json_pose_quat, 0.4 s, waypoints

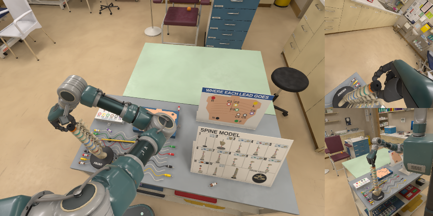R 425 12 393, 0 1 -100, 9 100 1, 5, tips 1 32 124, 29 60 126, 7 44 70, -10 41 62, -21 40 56. Base. Camera 20 -324 969, 57 -8 -82, -20 -98 -5
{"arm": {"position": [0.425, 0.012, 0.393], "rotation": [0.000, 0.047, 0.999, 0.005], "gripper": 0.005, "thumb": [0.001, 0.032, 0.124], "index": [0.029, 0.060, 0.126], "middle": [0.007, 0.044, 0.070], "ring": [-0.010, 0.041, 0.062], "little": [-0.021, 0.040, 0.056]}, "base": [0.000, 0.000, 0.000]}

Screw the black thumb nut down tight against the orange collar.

{"arm": {"position": [0.425, 0.012, 0.392], "rotation": [0.001, 0.051, 0.999, 0.004], "gripper": 0.000, "thumb": [0.018, 0.044, 0.121], "index": [0.020, 0.047, 0.120], "middle": [0.007, 0.044, 0.069], "ring": [-0.010, 0.041, 0.061], "little": [-0.022, 0.040, 0.055]}, "base": [0.000, 0.000, 0.001]}
